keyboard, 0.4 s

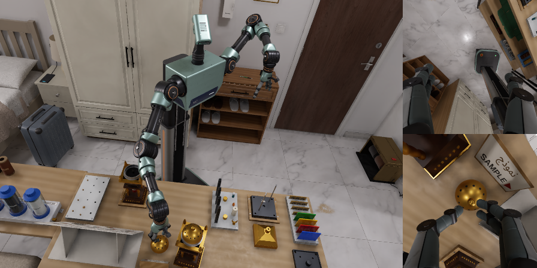R -88 1279 641, 0 100 0, -75 0 -67, 24, tips 0 -21 145, 12 20 146, -12 20 147. L 459 896 1410, 0 100 0, -69 0 -72, 126, tips 0 75 145, 12 -74 147, -12 -74 147. Base. Camera 1377, 6 67 74, 100 -9 0

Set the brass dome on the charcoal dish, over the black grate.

R> f21 s2 x1
